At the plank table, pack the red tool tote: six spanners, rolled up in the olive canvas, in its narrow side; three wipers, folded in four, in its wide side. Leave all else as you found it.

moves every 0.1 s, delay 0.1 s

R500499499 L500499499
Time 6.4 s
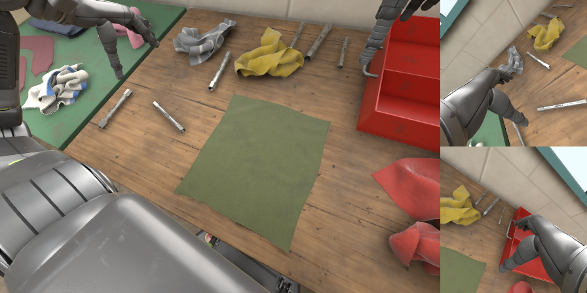C563 R556552322500600500555500584096t515488623i521606624m504606625r487607622l472604602e599521247 L444564343500600500445500416096t515512623i521394624m504394625r487393622l472396602e379565293 E534552

E491499
E468496
E435492
L501498498 E402488
E378485
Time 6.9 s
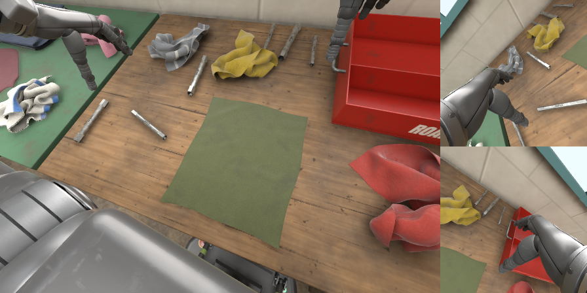C563 R541552329500600500541500591096t515488623i521606624m504606625r487607622l472604602e595521263 L427564332500600500459500409096t515512623i521394624m504394625r487393622l472396602e371565272 E524551

E365484
E367484
E384486
E413490
E449494
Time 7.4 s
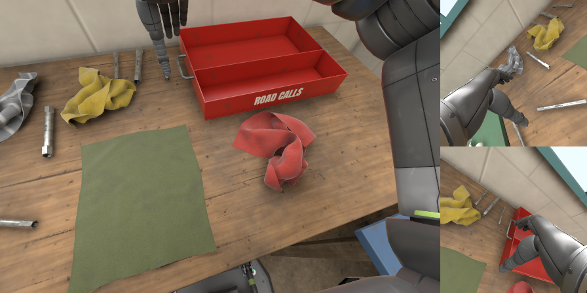C559 R472553333500600500476500597096t515488623i521606624m504606625r487607622l472604602e555522313 L380565265500600500524500403096t515512623i521394624m504394625r487393622l472396602e372566183 E485546

hold
hold
hold
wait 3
E502500
E519501
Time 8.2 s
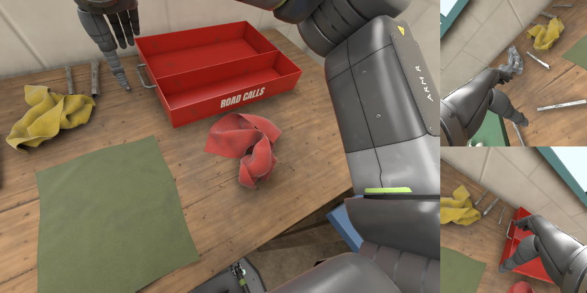C558 R459554328500600500465500593096t515488623i521606624m504606625r487607622l472604602e545522319 L377565250500600500535500407096t515512623i521394624m504394625r487393622l472396602e379567168 E478545

E548502
E582503
E611504
E628505
E630505
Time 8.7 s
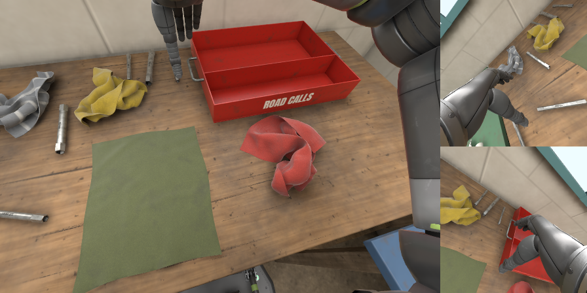C560 R489553336500600500492500600096t515488623i521606624m504606625r487607622l472604602e568522303 L387565284500600500508500400096t515512623i521394624m504394625r487393622l472396602e366566204 E495546

E617505
E590504
E555502
hold
hold
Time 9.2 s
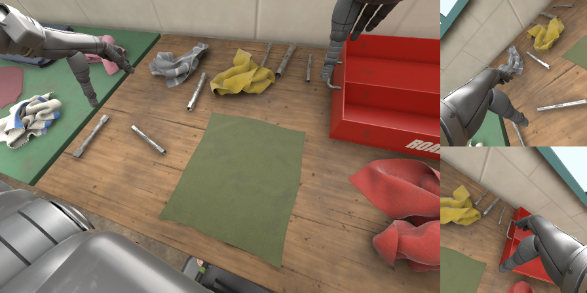C559 R547553325500600500547500588096t515488623i521606624m504606625r487607622l472604602e597522255 L434565336500600500453500412096t515512623i521394624m504394625r487393622l472396602e374566280 E528547

hold
hold
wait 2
R505498494 L502499500500502500500t500499500i500501500r500501500
R510498488 L504499501500504500500t500498501i500502501m500503500r500503500l500502501
R517496480500499500500 L507500502500507500500t500491502i500505501m500505500
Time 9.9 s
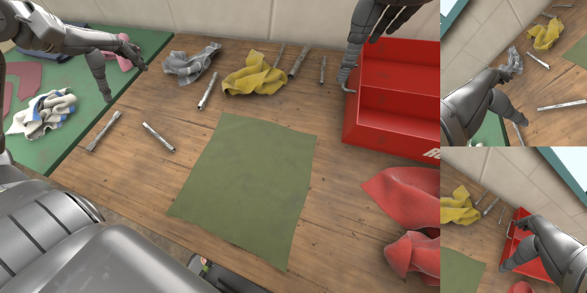C559 R551553323500600500550500587096t515488623i521606624m504606625r487607622l472604602e599522252 L438565338500600500449500414096t515512623i521395624m504394625r487393622l472396602e375566284 E530547

R523496474500498500500 L510501503501509500500t500496501i500504501m500502500r500502500
R530495467500497500500 L513501504501512500500t500496501r500503500l500502501
R534495463 L515501505500515500500t500499500i500503500m500503500l500499500
R537494460500498500500 L515502506500516500500t500497500i500502500m500501500r500504500l500503502
R537494460500497500500 L515502506500515500500t500487502i500506501m500504500r500506500l500505503
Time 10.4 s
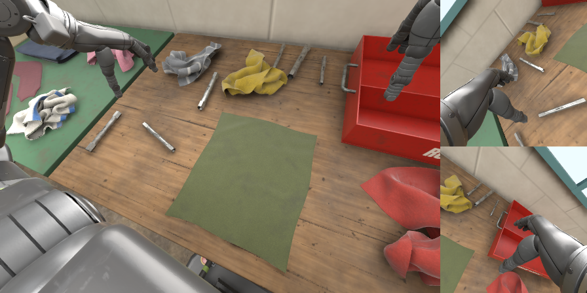C559 R564552309500600500547500588096t515488623i521606624m504606625r487607622l472604602e611524237 L443566341500600500434500425091t515505625i521400626m504397625r488398622l472398604e376563287 E530547

R536494460500497500500 L515502506500515500500t500497500i500503500m500504500r500504500l500501501
R535494461499497500500 L515502506501515500500t500499499i500504500m500505500r500505500l500503501
R534495462 L515502506501515499500m500505500r500504500l501504502
R533495464500498500500 L515502506500515499500t500499499i500503499m500505500r500505500l500505502
R528496470500498500500 L515501506500515500500t500496500i500503500m500505500r500504500l500503501
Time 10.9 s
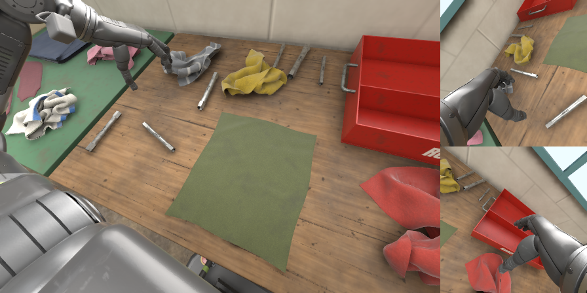C559 R582549289500600500543500590096t515488623i521606624m504606625r487607622l472604602e623529213 L451568345500600500416500446079t515500625i521406626m504404625r488406622l472405607e377556291 E530547

R521496477500498500500 L515501506500515500500t500495500i500504500m500505500r500505500l500504501
R513497485 L515502507500515500500t500495500i500504500m500505500r500504500l500503501
R507498492 L515502507500515499500t500494500i500503500m500501500r500505500l500504501
R503499497 L515502506501515499500t501481499i500510500m500505500
R501499498 L515502506501515500500t500496500i500504500r500504500l500505500
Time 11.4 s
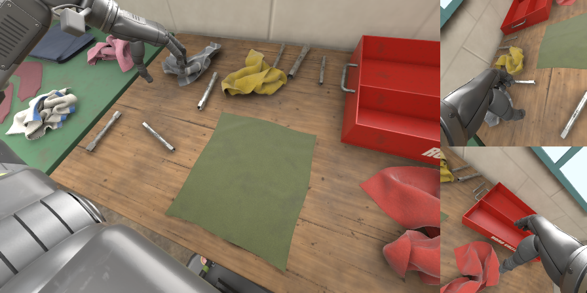C559 R591548279500600501540500591096t515488623i521606624m504606625r487607622l472604602e625533199 L459569349500600499404500471067t515493624i521412625m504411625r488413621l472411609e380546297 E530547

L515502506500515500500t499499500i500504500m500505500r500504500
L515501506500515500500t499502500i500503500m500505500r500505500l500505500
L515502506500516500500m500505500r500504500
L516502506501516499500t500496500i500505500m500505500r500505500l500505500
L515502506501515499500i500504500m500505500r500504500
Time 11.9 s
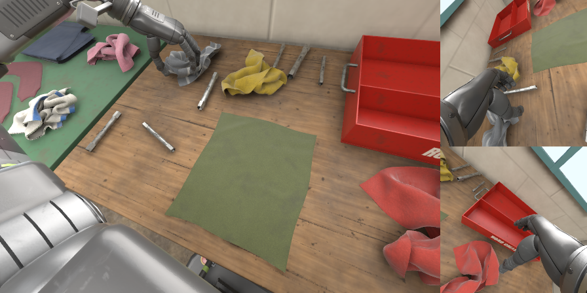C559 R592548279500600500541500591096t515488623i521606624m504606625r487607622l472604602e625533199 L467571352500600500400500499052t515486624i521420626m504418625r488419622l472418609e387534304 E530547

L515502505500515500500t500493500i500504500m500502500r500505500l500505500
L514504505500514500500t501480496i500511498m500505499l500503500e520492517
L514507505500512500500t500498500i500503500m500504500r500503500l500503500
L512513505500509500500t500496500i500504500
L511519504500507500500t499508502i500497501
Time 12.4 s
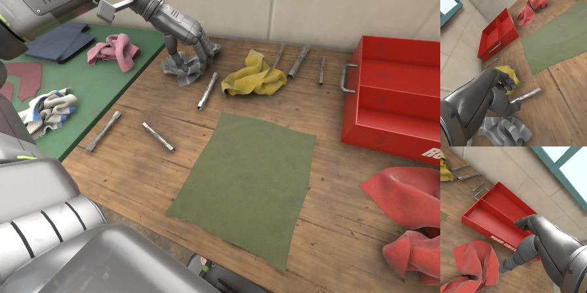C559 R592548279500600500541500591096t515488623i521606624m504606625r487607622l472604602e625533199 L474574356500600500403500524029t516472623i521430625m504425625r488425622l472424609e396528312 E530547

L509524502t500504501m500501500
L507525501
L505524500
L503521500
L501517499
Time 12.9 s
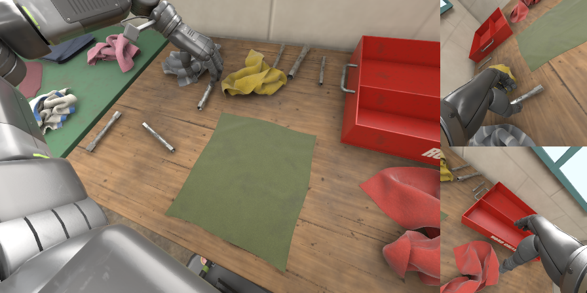C559 R592548279500600500541500591096t515488623i521606624m504606625r487607622l472604602e625533199 L479586357500600499405500530037t515479625i521427626m504427625r488426622l472425609e401530316 E530547

L500513499
L500508499
L500504499
L500502499
hold
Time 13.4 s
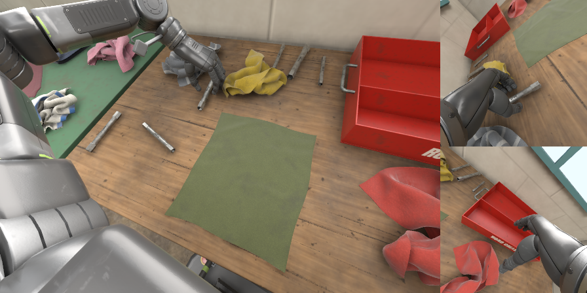C559 R592548279500600500541500591096t515488623i521606624m504606625r487607622l472604602e625533199 L479593357500600500405500530037t515479625i521427626m504427625r488426622l472425609e402531317 E530547

hold
hold
hold
L500498499
R499498498 L500497498
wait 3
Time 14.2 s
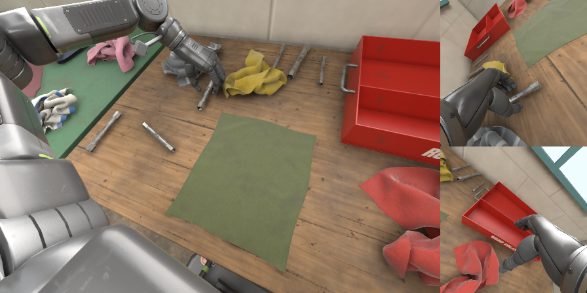C559 R591548278500600500541500591096t515488623i521606624m504606625r487607622l472604602e625533199 L479593357500600500405500530037t515479625i521427626m504427625r488426622l472425609e401531317 E530547

Lt500499500i500501500r500502500l500502500
L499501499t500497500i500504500m500503500r500503500l500503500
L499502500t500495499i500503499m500501500r500506500l500506500
L499503500t501486497i500507498m500504499r500506500l500505500
L500503499t500496500i500504500m500504500r500503500
L500502499m500504500r500501500
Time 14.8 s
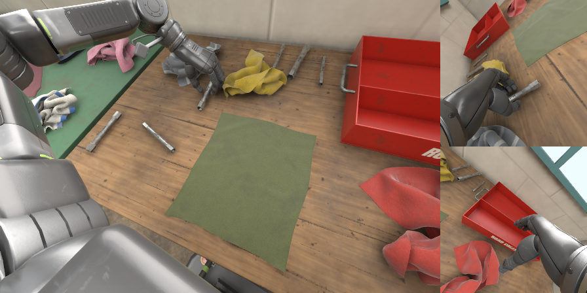C559 R591548279500600500541500591096t515488623i521606624m504606625r487607622l472604602e625533199 L479594357500600500405500530023t516470623i521433624m504430625r488433622l472431609e401532317 E530547

Lt500499500m500501500r500502500l500502500
Lt501483495i500508498m500504499r500504500l500504500
Lt500499500i500503500m500504500r500503500l500503500
L500499499t500498500i500503500m500501500r500504500l500504500
hold
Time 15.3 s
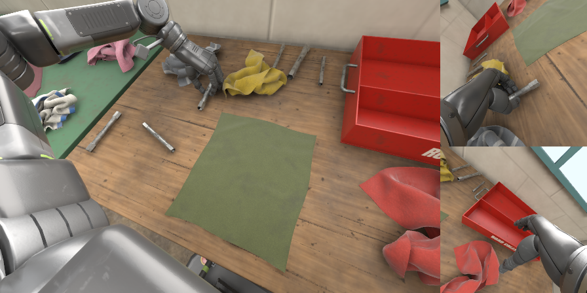C559 R591548279500600500541500591096t515488623i521606624m504606625r487607622l472604602e625533199 L479595357500600500405500530016t515466623i521436625m504435625r488436622l472434609e402532317 E530547

Lt500496499i500504499m500501500r500504500l500503500
R500499499 Lr500501500
Lr500502499
Ll501501500
hold
Lr500501500
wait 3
L500494499
L500487499
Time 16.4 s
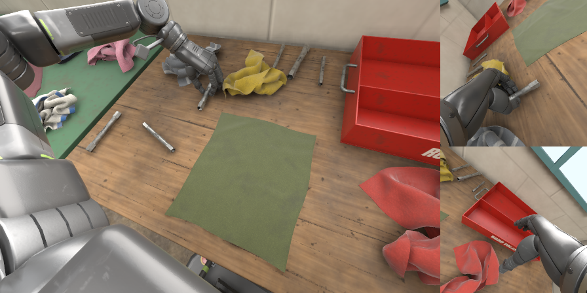C559 R591548279500600500541500591096t515488623i521606624m504606625r487607622l472604602e625533199 L479595357500600500405500530015t515466623i521437625m504435625r488438622l473439609e402532317 E530547

L500477498
L501471496500498501500t500498500i500502500m500501500r500501500
L504470491500495502500t500497500i500502500l500501500
L506474487499492503500t500502502i500502501m500504500r500504500l500502500
L508482482498488504500t500501502i500502501m500504500r500503500
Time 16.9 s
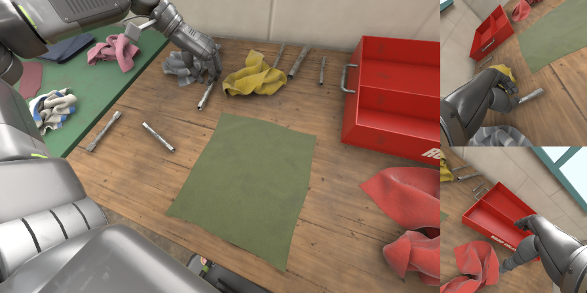C559 R591548278500600500541500591096t515488623i521606624m504606625r487607622l472604602e625533198 L480583355498600499403499526008t515462623i521441625m504437625r488440622l473439609e401529315 E530547

L509491479497485505500m500504500
L510496477497484506500t500499500i500502500m499500500
L507498485498489504500t501484494i500510497m500504499
Lt499500500i500501500m500503500
Lt500495499i500503499m500502500
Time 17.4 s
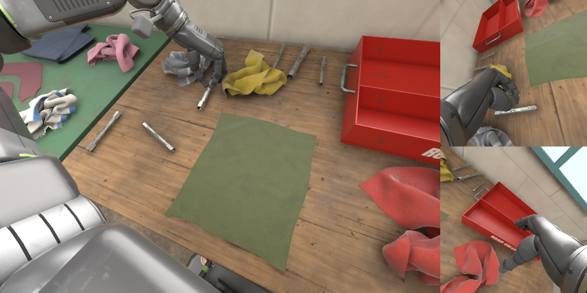C559 R591548279500600500541500591096t515488623i521606624m504606625r487607622l472604602e625533199 L484579346491599494400491504000t515457622i521447625m504442625r488442622l473441609e399524312 E530547

Lt500507502i500496501l500499500
hold
L499500501500501500500r500499500
L498502503501503499500t500504501i500497500m500498501r500498500l500498500
L497503505501504498500t500502500i500499499m500499500r500499500l500499500
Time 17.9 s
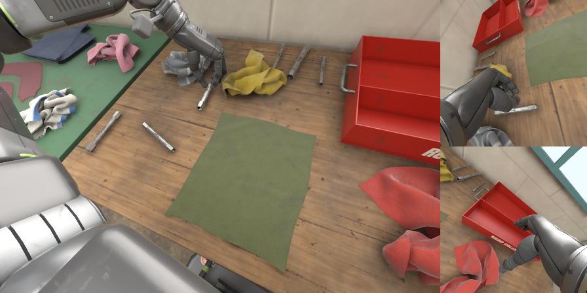C559 R591548279500600500541500591096t515488623i521606624m504606625r487607622l472604602e625533199 L484580347491599494400491505006t515464624i521443626m504443625r488442622l473440609e399524312 E530547

L496504507501505498500t500504500i500496500m500495500r500496500l500496500
L496505508501507498500t500501500i500499500m500499500r500499500l500499500
L496506509501508497500t500506500i500494500m500494500r500494500l500495500
L496506510502507497500t500501500i500499500m500499500r500499500l500499500
L495506510502507498500t500506500i500494500m500494500r500494500l500494500
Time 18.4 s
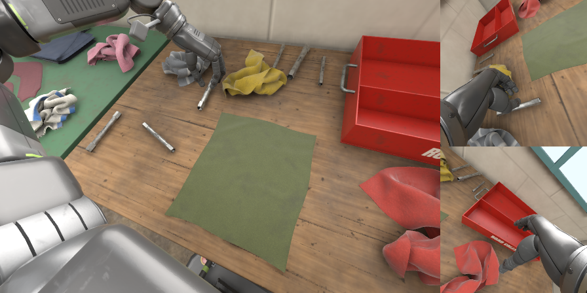C559 R591548279500600500541500591096t515488623i521606624m504606625r487607622l472604602e625533199 L482583352495600497401496516016t515469624i521438625m504438625r488437622l473435609e400526314 E530547

L495506508501507498500t500501500i500499500m500499500r500499500l500499500
L496507508501507497500t500506500i500494500m500494500r500494500l500494500
L496508508501506497500t500501500i500499500m500499500r500499500l500499500
L497509507501505498500t500506500i500495500m500495500r500495500l500495500
L497512505501504499500t500504500
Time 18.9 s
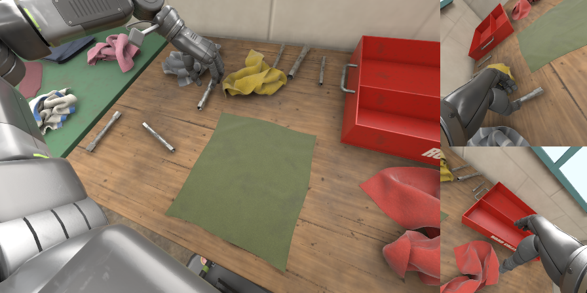C559 R591548278500600500541500591096t515488623i521606624m504606625r487607622l472604602e625533198 L480587357500600499404500528025t515473624i521433625m504433625r488432622l472430609e401529315 E530547

L498514503
L499514500
L500512499
L500510499
L500506499500501500500
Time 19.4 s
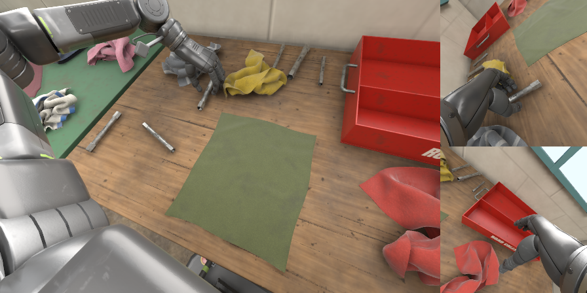C559 R591548278500600500541500591096t515488623i521606624m504606625r487607622l472604602e625533198 L479594358500600500405500530032t515477624i521430625m504429625r488429622l472427609e402531317 E530547

L500503499
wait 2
Lt500499500m500501500r500501500l500501500
Lt500498500i500501500
Lt500496500i500503500m500504500r500504500l500504500
Lt501489498i500505499m500502499r500505500l500505500
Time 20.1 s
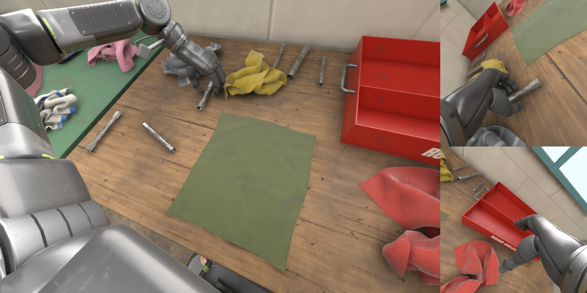C559 R592548279500600500541500591096t515488623i521606624m504606625r487607622l472604602e625533199 L480595358500600500405500531032t515477624i521430625m504430625r488430622l472428609e403532318 E530547

Lt502474492i499512497m500506498r500505500l500505500
Lt504463486i499517495m500508497r500504500l500504500
Lt503474490i499513496
Lt502484495i500509498m500504499r500504499l500502500
Lt501491497i500506499m500502500
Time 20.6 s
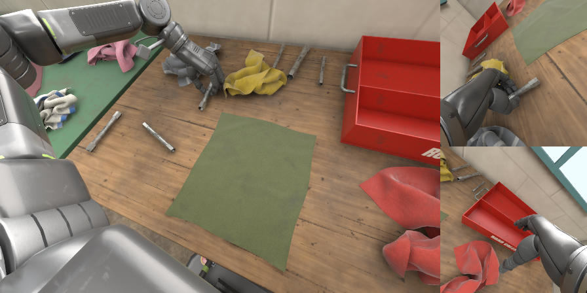C559 R592548279500600500541500591096t515488623i521606624m504606625r487607622l472604602e625533199 L480596358500600500405500531014t516464622i520436624m504435624r488435622l472434609e403532318 E530547

Lt501486495i500509498m501504499
Lt501485494
Lt503474488i499515495m501507498r500505499
Lt504470485i499517494m500508497
Lt504468484i499519493m500510497r501505498l500502500
Li500520493r501506498
Lm500510497l500502500
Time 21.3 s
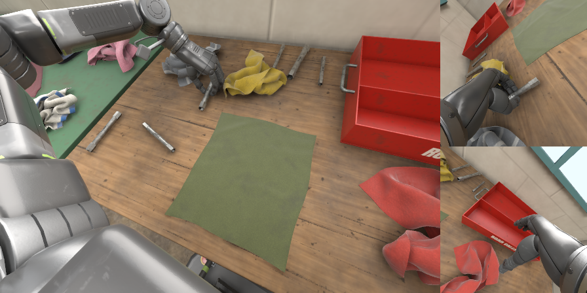C559 R592548279500600500541500591096t515488623i521606624m504606625r487607622l472604602e625533199 L480595358500600500405500531013t516464622i520436624m504435624r487436622l472436609e403532318 E530547

Lr500505499
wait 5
L499501499
L499500499
L499498499
L499496499
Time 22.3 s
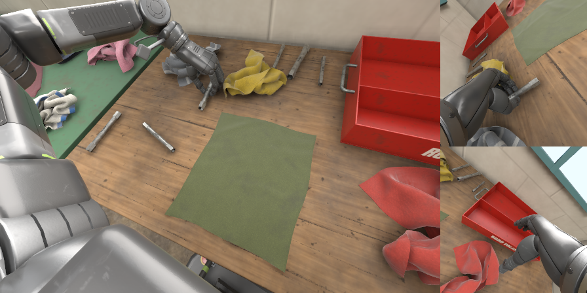C559 R592548279500600500541500591096t515488623i521606624m504606625r487607622l472604602e625533199 L480595358500600500405500531013t516464623i521437625m504436625r487437622l472438609e402532317 E530547

L499493499
L500491499t503467483i499522492m501511496r501504499l500503500
L500489498
L500487498
L499485498
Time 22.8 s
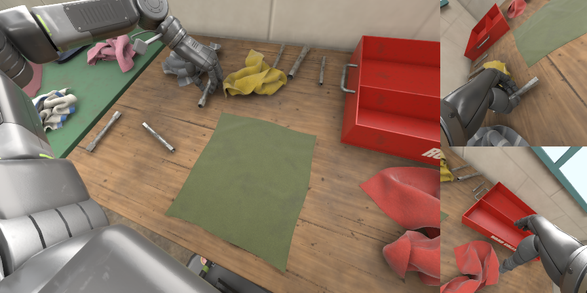C559 R591548278500600500541500591096t515488623i521606624m504606625r487607622l472604602e625533198 L479592358500600500405500531011t517463623i522437625m504437625r488439621l472440609e402531317 E530547

L499483498
L499484497m500512495
L499486497
L499489498
L500492498
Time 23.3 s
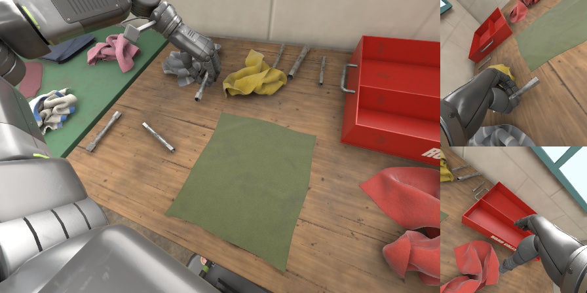C559 R591548278500600500541500591096t515488623i521606624m504606625r487607622l472604602e625533198 L479585357500600500405500531011t517464623i522437625m504437625r488439621l472441609e401529316 E530547

hold
hold
L500498499
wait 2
L501498496500498500500
L503498493500496501500
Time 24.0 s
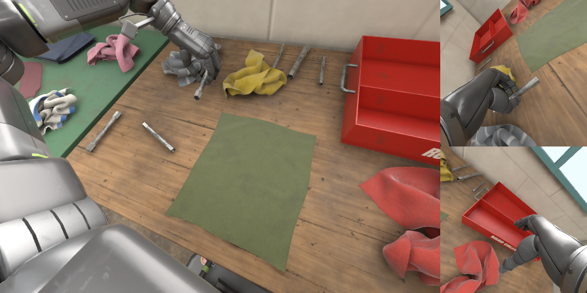C559 R591548278500600500541500591096t515488623i521606624m504606625r487607622l472604602e625533198 L479583357500600500405500531011t517464623i522437625m504437625r488439621l472441609e401529315 E530547

L505498489500493502500
L506498484500491503500
L508497480499488504500
L510497477499486505500t502467483i498522491r500501500
L511497477499485505500
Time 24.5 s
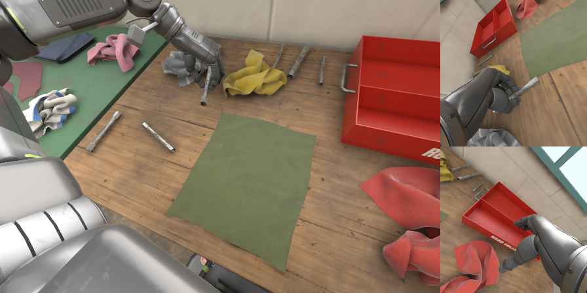C559 R591548278500600500541500591096t515488623i521606624m504606625r487607622l472604602e625533198 L482583349495600498401495515011t517464623i522437625m504437625r488439621l472441609e398527313 E530547

L510497476499485504500
L510497476499485504500
L510497476498485505500
L511497477498485505500
L511497477499486505500
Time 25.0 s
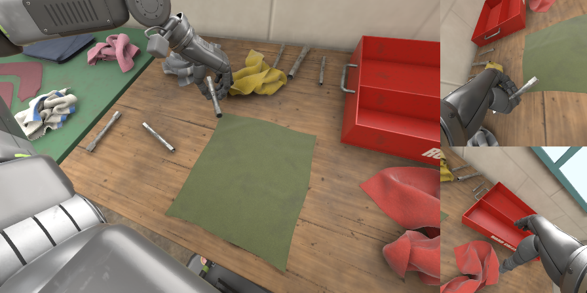C559 R592548279500600500541500591096t515488623i521606624m504606625r487607622l472604602e625533199 L487582337487599494402486488011t517463623i519437625m504437625r488439622l472441609e398522310 E530547

L510497476499486505500
L510497476499485505500
L510497477499485504500t502467483m501512494
L510497477498485504500
L511497476498485505500e520476498
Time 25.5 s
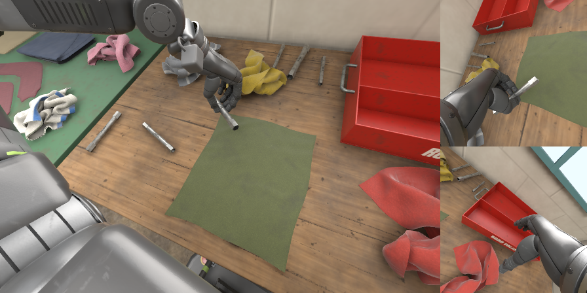C559 R591548279500600500541500591096t515488623i521606624m504606625r487607622l472604602e625533199 L492581325481597488409478464011t517463623i519437625m504437625r488439622l472441609e403511309 E530547

L510498476499485505500e523476498
L510498477499485505500e524476497
L510497477499485504500e523480498
L509499477498485505500e523487501
L508501477498485504500e522492504
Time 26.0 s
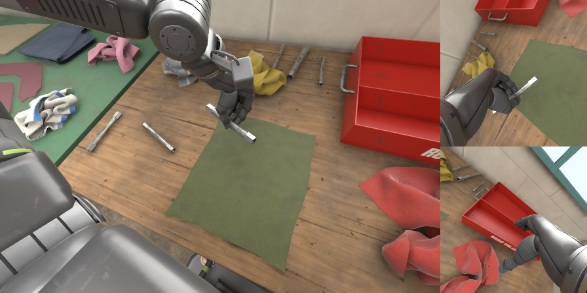C558 R592548279500600500541500591096t515488623i521606624m504606625r487607622l472604602e625533199 L497581313477595480425470442011t517463623i519437625m504438625r488440621l472441609e415499308 E530547

L508504477497485504500e521496507
L507506478497485503500e522498508
L506510477497485503500e523501510
L506511478497485502500e522503510
L505512480497487502500e520506512
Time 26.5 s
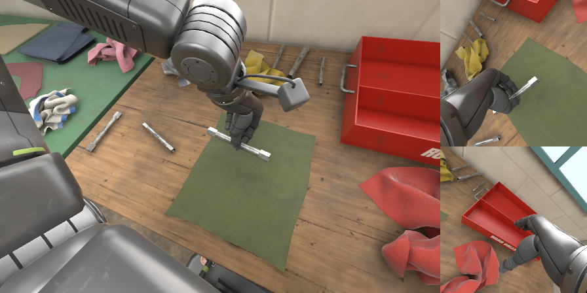C558 R592548279500600500541500591096t515488623i521606624m504606625r487607622l472604602e625533199 L501584301477592469445462426011t517463623i519437625m504438625r488440621l472441609e426496311 E530547

L504510483497489502500t501467483i500523491m501513494r500500501e517508512
L502506488498492501500e512508509
L501504492499495501500e507507507
L500501496499497500500r500502500
L500500498
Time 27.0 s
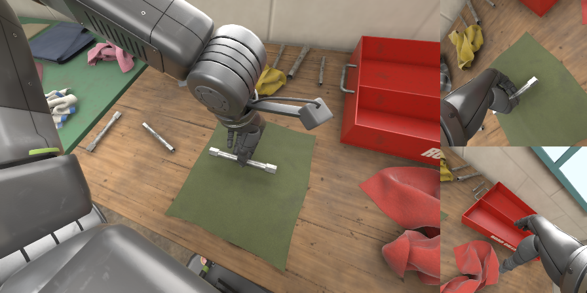C559 R591548279500600500541500591096t515488623i521606624m504606625r487607622l472604602e625533199 L503589294480591463458458420011t515463623i517437625m504438625r488439623l472441609e434499315 E530547

Li503523490r500503499
hold
Li501524490r500507497
Lt505482490i498514495m500505499l501502500
Lt501514507i498493503m499496503r500501500
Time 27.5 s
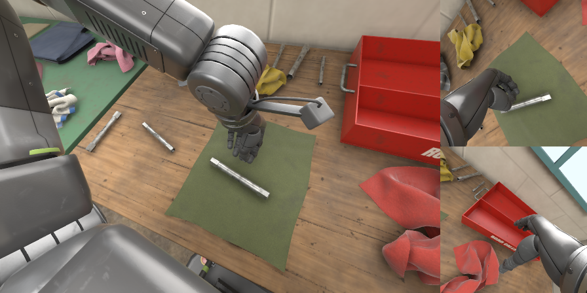C559 R591548278500600500541500591096t515488623i521606624m504606625r487607622l472604602e625533199 L503589294481591462458458420000t514449617i523447622m505445622r488445621l472441609e434500316 E530547

L498500500t501511507i498497503m499499503r500502501l500505500
Lt501508506i498500502m500501503l500505500
Lt500500502m500503501r500504501
Lt500498500i500505500m500505500
Lt500495498i500504499m500502499
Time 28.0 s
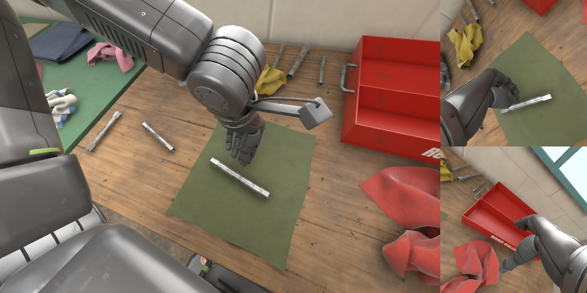C559 R591548279500600500541500591096t515488623i521606624m504606625r487607622l472604602e625533199 L503589294481591462458458420000t515458625i521445626m504445626r488448622l472447609e434500316 E530547

Lt502480491i499511495m500505497
L499499500500502499500t504467482i498518491m501508495
L498499500500505498500t504471485i499516493m501507497e492509505
L497499501501509496500t503482491i498511495m500505498e485518509
L496499503501513495500t501497498i496501499m500503499
